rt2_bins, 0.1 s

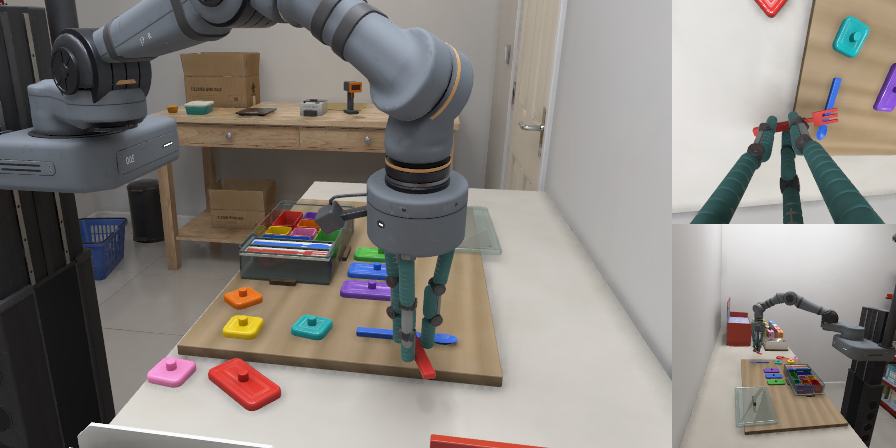R 626 -259 74, 1 16 -99, -78 62 9, 22. Base. Camera 644 -830 409, -17 93 -33, 98 18 0

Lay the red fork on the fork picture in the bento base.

0 122 135 133 127 130 114 255 128 128 128
